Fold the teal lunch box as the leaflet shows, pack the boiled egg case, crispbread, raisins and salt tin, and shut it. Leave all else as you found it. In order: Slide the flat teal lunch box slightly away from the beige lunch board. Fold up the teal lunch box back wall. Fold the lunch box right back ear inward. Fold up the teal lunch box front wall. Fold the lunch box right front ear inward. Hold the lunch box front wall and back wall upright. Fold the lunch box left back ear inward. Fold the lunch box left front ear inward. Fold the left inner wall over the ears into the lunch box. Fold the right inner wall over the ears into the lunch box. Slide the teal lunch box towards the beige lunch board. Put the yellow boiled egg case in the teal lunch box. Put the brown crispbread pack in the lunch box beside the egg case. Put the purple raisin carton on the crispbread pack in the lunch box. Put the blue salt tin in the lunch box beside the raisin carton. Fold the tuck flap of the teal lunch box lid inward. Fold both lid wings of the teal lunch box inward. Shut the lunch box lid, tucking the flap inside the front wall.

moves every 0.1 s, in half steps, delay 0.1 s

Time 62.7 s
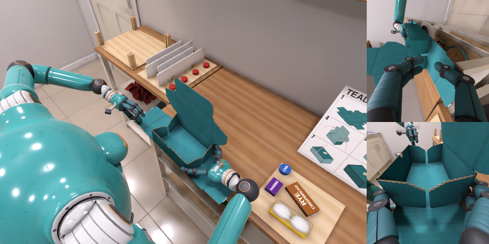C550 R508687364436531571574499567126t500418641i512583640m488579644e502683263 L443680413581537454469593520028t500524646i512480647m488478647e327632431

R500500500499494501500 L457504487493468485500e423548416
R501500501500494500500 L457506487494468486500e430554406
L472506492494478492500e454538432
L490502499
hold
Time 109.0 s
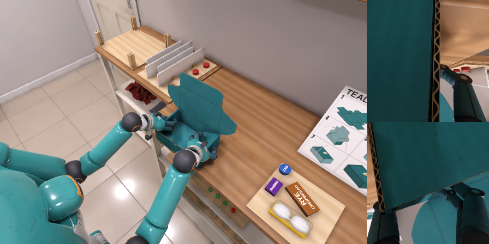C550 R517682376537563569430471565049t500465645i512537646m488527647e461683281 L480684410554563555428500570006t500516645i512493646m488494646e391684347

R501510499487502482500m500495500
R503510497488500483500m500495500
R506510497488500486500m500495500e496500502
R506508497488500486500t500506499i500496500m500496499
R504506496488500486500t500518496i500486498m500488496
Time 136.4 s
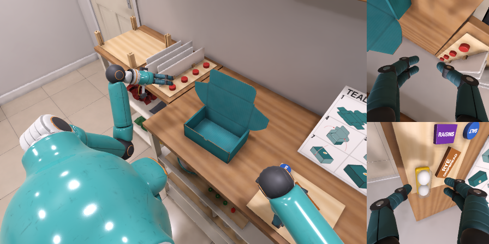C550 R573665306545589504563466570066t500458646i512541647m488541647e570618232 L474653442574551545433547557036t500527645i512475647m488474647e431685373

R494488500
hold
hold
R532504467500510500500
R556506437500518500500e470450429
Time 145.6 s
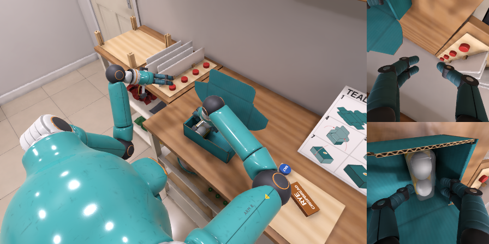C550 R517680403496589545429466561053t500463645i512533647m488534647e552636309 L474653442574551545433547557036t500527645i512475647m488474647e431685374

R499438499
R499438499
R499452499m500501500
R500478500
hold
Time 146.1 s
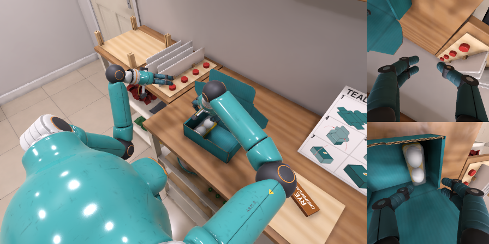C550 R517665402496589545429466561055t500463645i512535647m488535647e553628311 L474653442574551545433547557036t500527645i512475647m488474647e431685374

hold
hold
R526496464500490497500t500495500i500506500m500506500
R554492426499478493500
R570494414497476491500
R571496418499478493500
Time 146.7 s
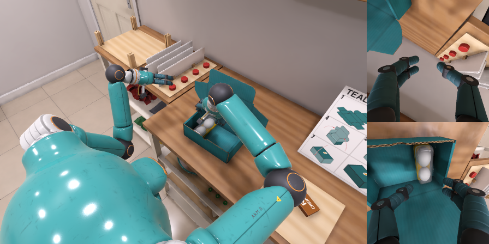C550 R522664395494590544423468556062t500460645i512539647m488539647e559628304 L474653442574551545433547557036t500527645i512475647m488474647e431685374

R572496419499478493500e546488412
R572496422496478493500
R574496424496478493500
R575498422496478493500
R575496422499478493500
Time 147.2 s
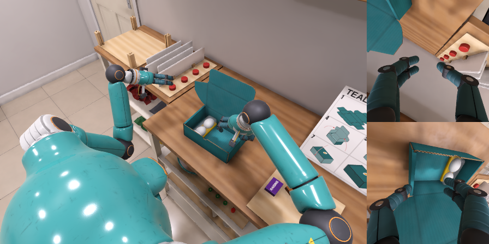C550 R542663372492591540411475539065t500459645i512541646m488541647e570626279 L474653442574551545433547557036t500527645i512475647m488474647e431685374

R574496424499478493500
R574498424496478493500
R575498425497476491500
R578502428497470489500
R581506431496464487500
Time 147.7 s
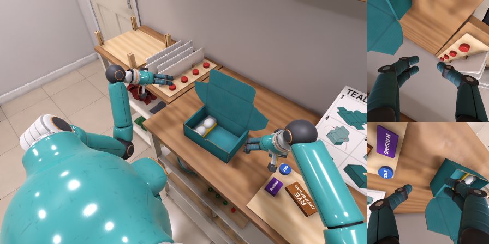C550 R563662351489592537404481519065t500459645i512541646m488541647e574622256 L474653442574551545433547557036t500527645i512475647m488474647e431685374

R582508432496462487500
R582510432496460487500e495482457
R582510432495460486500
R582508432495460486500
R582508432496460487500
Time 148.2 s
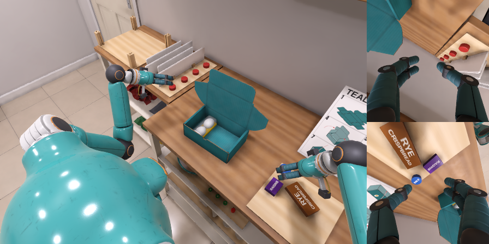C550 R586664331488595529402493484065t500459645i512541646m488541647e572618243 L474653442574551545433547557036t500527645i512475647m488474647e431685374

R575508436496464487500
R545506460497478491500
R516502488499492496500
R500500500
hold
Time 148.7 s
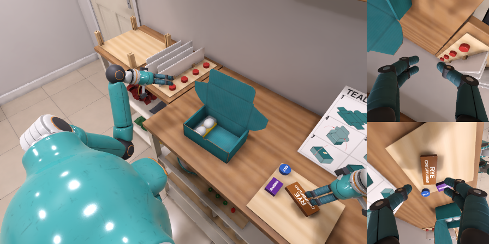C550 R601666318489597524408500460065t500459645i512541646m488541647e572617239 L474653442574551545433547557036t500527645i512475647m488474647e431685374

R499506501
R493536507
R486568511500498500500
R483580514
R484578515
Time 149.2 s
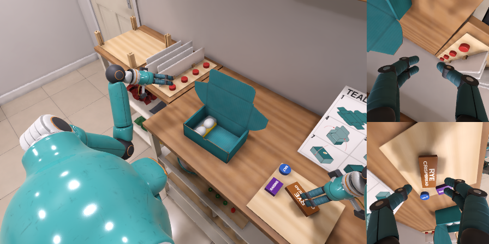C550 R599674319489597523409500459065t500459645i512541646m488541647e572621239 L474653442574551545433547557036t500527645i512475647m488474647e431685374

R490560510e498520504
R494540508
R498528507
R497530506
R498518504
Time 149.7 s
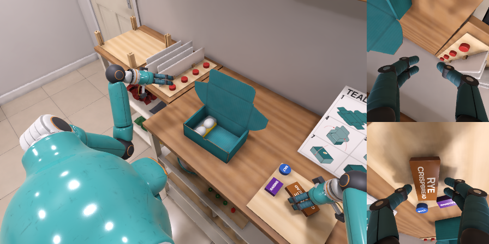C550 R596689322489597523409500459065t500459645i512541646m488541647e571627241 L474653442574551545433547557036t500527645i512475647m488474647e431685374

hold
hold
hold
R499502501t500504500i500495501m500496500
R499500501t500505500m500495500
R500498500t500505500i500495501m500495500
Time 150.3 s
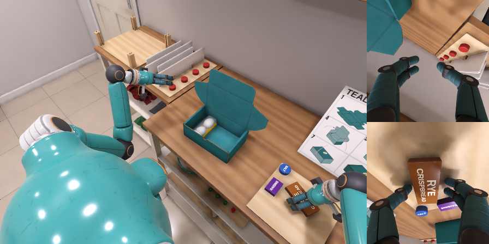C550 R596690323489597523409499459064t500459645i512541646m488540647e571628242 L474653442574551545433547557036t500527645i512475647m488474647e431685373

Rt500505500i500495500m500495500
Rt500505500i500495500m500495500
Rt500505500i500495500m500495500
Rt500505500i500495500m500495500
Rt500505500i500495500m500495500
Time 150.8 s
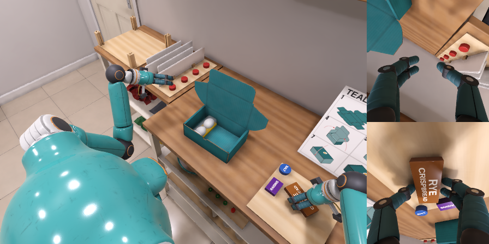C550 R596690323489597523409500459050t500467645i512535647m488533647e571628241 L474653442574551545433547557036t500527645i512475647m488474647e431685374

Rt500499500i500495500m500500499
Ri500499500m500501500
R500498500t500504499i500498499m500497499
R500488500t500509498i500496499m500494499
R499474501t500511498i500494499m500492499
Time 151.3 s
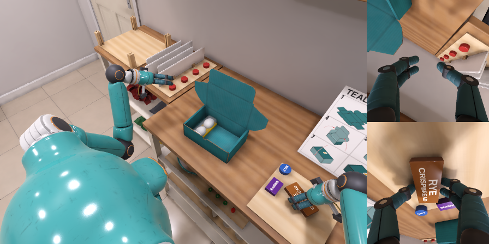C550 R596690323489597523409500459048t500467645i512532647m488532646e571628241 L474653442574551545433547557036t500527645i512475647m488474647e431685374

R493458498500502500500
R485448495500508500500
R472432491500514500500i500494499
R463426491500516500500
R475450494500512500500
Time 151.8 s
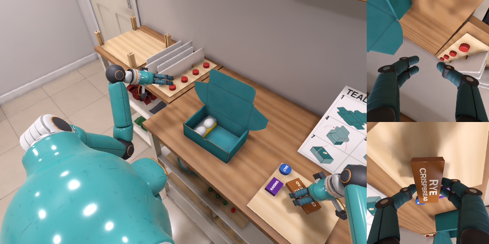C550 R593678322491597524407500464045t500469645i512532646m488531647e571622238 L474653442574551545433547557036t500527645i512475647m488474647e431685374

hold
R500500500500500503500
hold
hold
hold
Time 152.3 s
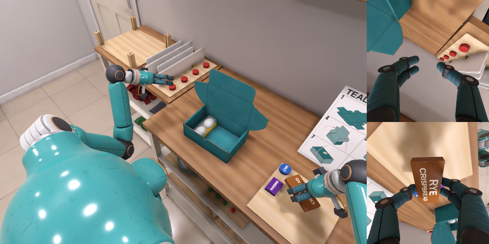C550 R589671321492597525405500469045t500469645i512532646m488531647e571618236 L474653442574551545433547557036t500527645i512475647m488474647e431685374

R501500499 B498498503
R502500496500504500500 B496495507
R502500493 B495493511
R502500490500504500500 B495492512
R500502494500504500500 B495492511
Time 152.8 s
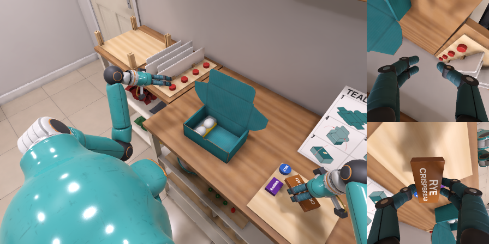C550 R589671321492597525405500469045t500469645i512532646m488531647e572618235 L472653440573551546432547556036t500527645i512475647m488474647e429685371

R501500499500504500500 B496494508
R500500500
hold
hold
hold
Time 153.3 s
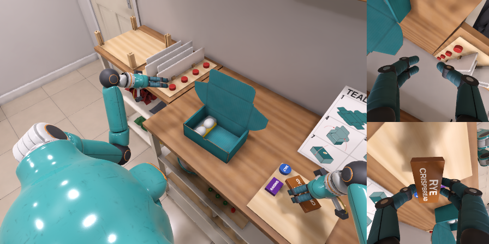C550 R590671321492597525405500469045t500469645i512532646m488531647e574618234 L469653438572551548430547554036t500527645i512475647m488474647e428685368

hold
hold
hold
hold
R469494535500522500500
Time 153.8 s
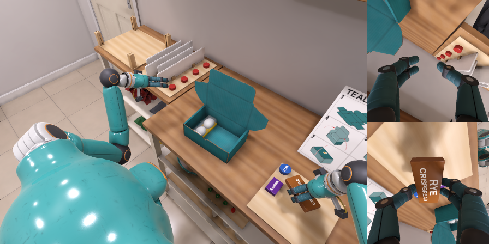C550 R590671321492597525405500469045t500469645i512532646m488531647e574618235 L469653438572551548430547554036t500527645i512475647m488474647e428685368

R439490570500542500500
R428490585500548500500
R428488585498550501500
R430488583500550503500
R430490583501548502500
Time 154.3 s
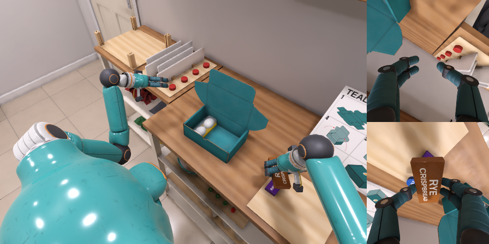C550 R574669340502597525400500508045t500469645i512532646m488531647e576621249 L469653438572551548430547554036t500527645i512475647m488474647e428685368

R428494582500544500500
R427498583500540500500
R428502582500538500500
R428502582500536503500
R428502582501536502500
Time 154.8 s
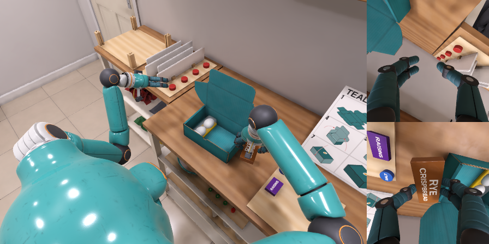C550 R554668363512597523411500546045t500469645i512532646m488531647e573625278 L469653438572551548430547554036t500527645i512475647m488474647e428685368

R428502579500534500500
R437506571500526500500
R448510562501514502500
R457516551501506502500
R463516543
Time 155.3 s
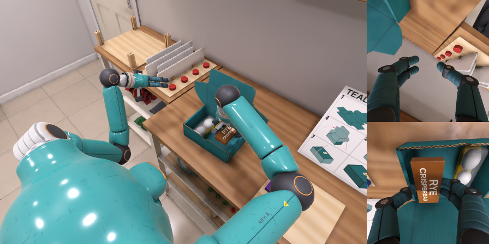C550 R537670383517597519424500565045t500469645i512532646m488531647e560626303 L469653438572551548430547554036t500527645i512475647m488474647e428685368

R478510527
hold
R500500500
hold
hold
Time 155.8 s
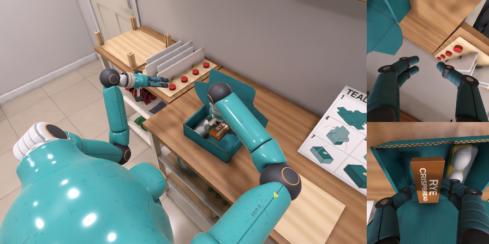C550 R533672388517597520424500565045t500469645i512532646m488531647e555627309 L469653438572551548430547554036t500527645i512475647m488474647e428685368

hold
R502522499
R502546499
R502554499e499522496
R501550502
R503548500
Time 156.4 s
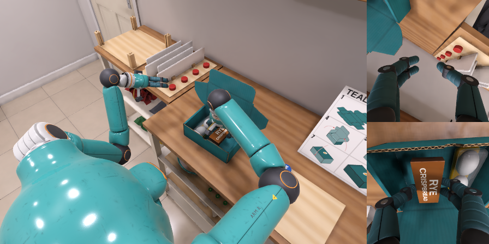C550 R533679387517597520424500565045t500469645i512532646m488531647e555631308 L469653438572551548430547554036t500527645i512475647m488474647e428685368

R502544499
R500532500
R500520500
R501514502
R500514500
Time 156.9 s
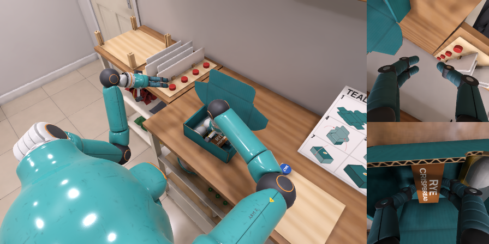C550 R534690387517597520424500565045t500469645i512532646m488531647e554636307 L469653438572551548430547554036t500527645i512475647m488474647e428685368

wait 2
R500502500t500506499i500495500m500494499
Rt500502500i500498500m500498500
Rt500499500i500501500m500501500
Rt500498500i500502500m500502500
Rt500497500i500504500m500503500
R500502500t500497500m500503500
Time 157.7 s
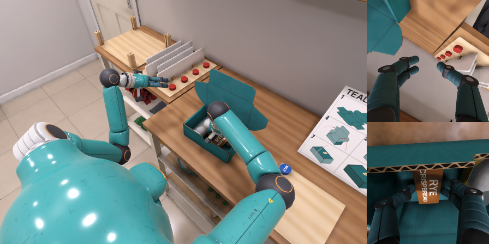C550 R534691388517597520424500565049t500467645i512533647m488533647e554637307 L469653438572551548430547554036t500527645i512475647m488474647e428685368

Rm500502500
Ri500504500
R500500500
R500488500499500498500i500504500
R500476500
R498460501t500499500i500499500
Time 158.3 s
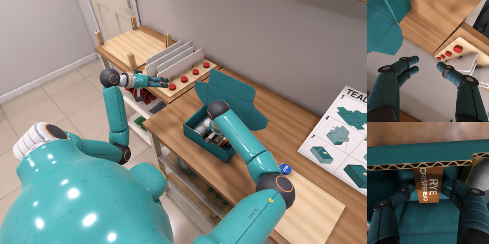C550 R534690387517597519424500565054t500465645i512537646m488535647e554636307 L469653438572551548430547554036t500527645i512475647m488474647e428685368

R500450500
R499442498t500499500i500498500
R499438498t500499500
R500436500
R499442498
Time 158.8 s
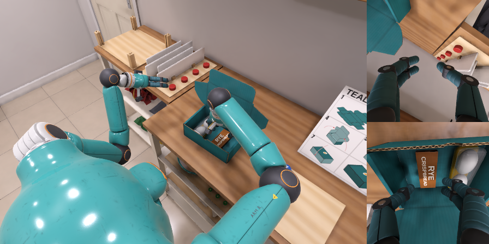C550 R534675387517597520424500565055t500464645i512536646m488535647e555630308 L469653438572551548430547554036t500527645i512475647m488474647e428685368

R499466498
R500488500
hold
hold
R525486465t500499500m500501500
R548474431500502500500
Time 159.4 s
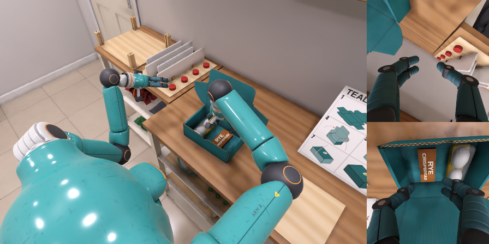C550 R533669387517597519424500565055t500464645i512536646m488535647e555625309 L469653438572551548430547554036t500527645i512475647m488474647e428685368

R558476414e557490420
R555486411498502501500e552492417
R551490410498504501500e547496414
R548494410
R551494410498502501500
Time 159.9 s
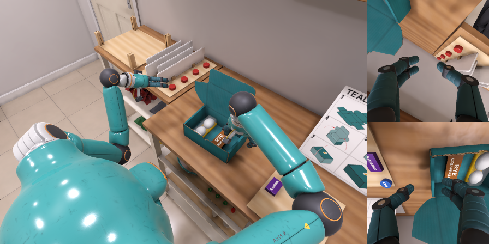C550 R547663365517597519426500567056t500463645i512536646m488536647e569624288 L469653438572551548430547554036t500527645i512475647m488474647e428685368

R552494411498504501500
R558502417496506501500
R564508425496506501500
R571514429497506503500
R572516437498506501500
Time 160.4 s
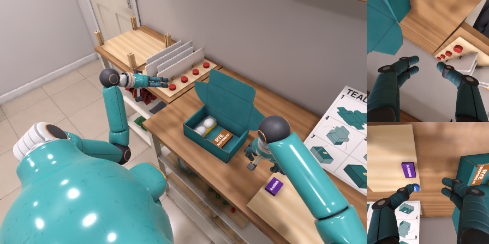C550 R563663341517597517428500570056t500463645i512536646m488536647e576622262 L469653438572551548430547554036t500527645i512475647m488474647e428685368

R545512463498506501500
R515504490
hold
hold
R504534505500498500500
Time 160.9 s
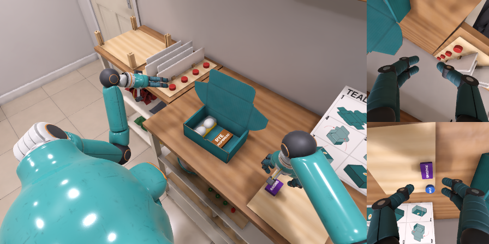C550 R573666332516598516431500572056t500463645i512536646m488536647e576621251 L469653438572551548430547554036t500527645i512475647m488474647e428685368

R509570508500496500500
R511584509
R509578508502498499500
R507560505502498499500
R505540503
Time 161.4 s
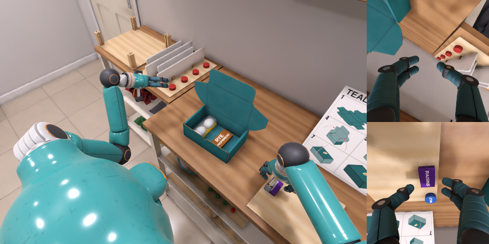C550 R575682334516597516429500571056t500463645i512536646m488536647e575629251 L469653438572551548430547554036t500527645i512475647m488474647e428685368

R504530505
R504528505
R503518503
hold
hold
